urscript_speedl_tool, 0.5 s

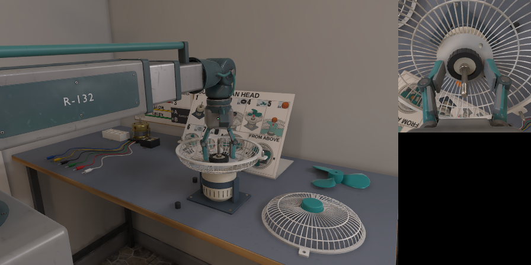R 49 277 747, 0 100 0, -99 0 -12, 62. Base. Camera 412, -1 27 96, 100 2 0

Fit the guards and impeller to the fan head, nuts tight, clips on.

speedl(in_tool([0.000, 0.000, 0.000, -0.01, 0.00, -2.09]), a=5)
rq_move(91)
set_base([0.000, 0.000, 0.000])
